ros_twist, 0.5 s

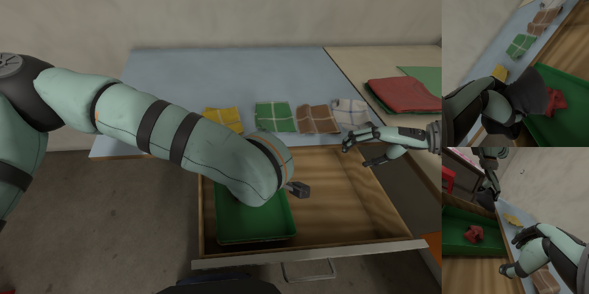R 425 -354 218, 3 31 -95, 63 73 26, 44, tips 12 11 105, 18 67 105, 4 68 105. L 409 -87 189, -8 1 -100, -99 13 8, 13, tips 14 -26 104, 18 -50 105, 4 -54 104. Base. Head -5 38. Camera 226 -10 567, 57 -7 -82, -8 -100 2

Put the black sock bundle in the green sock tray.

right_twist: {linear: {x: 0.000, y: 0.000, z: 0.000}, angular: {x: 0.00, y: 0.00, z: 0.00}}
right_gripper: {position: 0.043}
right_thumb: {thumb_x: 0.000, thumb_y: 0.000, thumb_z: 0.000}
right_index: {index_x: 0.000, index_y: 0.000, index_z: 0.000}
right_middle: {middle_x: 0.000, middle_y: 0.000, middle_z: 0.000}
left_twist: {linear: {x: -0.082, y: -0.025, z: -0.088}, angular: {x: 0.00, y: 0.03, z: -0.11}}
left_gripper: {position: 0.000}
left_thumb: {thumb_x: -0.001, thumb_y: 0.007, thumb_z: 0.002}
left_index: {index_x: 0.001, index_y: -0.004, index_z: 0.001}
left_middle: {middle_x: 0.000, middle_y: 0.000, middle_z: 0.000}
cmd_vel: {linear: {x: 0.000, y: 0.000}, angular: {z: 0.000}}
head: {pan: 0.00, tilt: 0.00}
